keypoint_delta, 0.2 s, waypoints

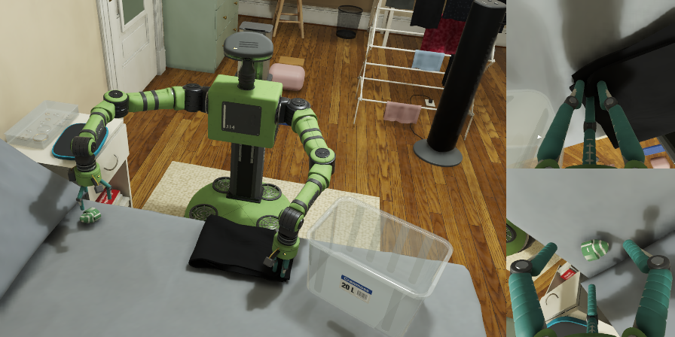R -507 1098 1281, 0 100 0, -35 0 -94, 102. L 166 1183 1066, -4 100 0, -98 -4 17, 25. Camera 1222, 4 58 81, 100 -6 0

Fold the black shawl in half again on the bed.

R500500500 L493500501508500498494500501
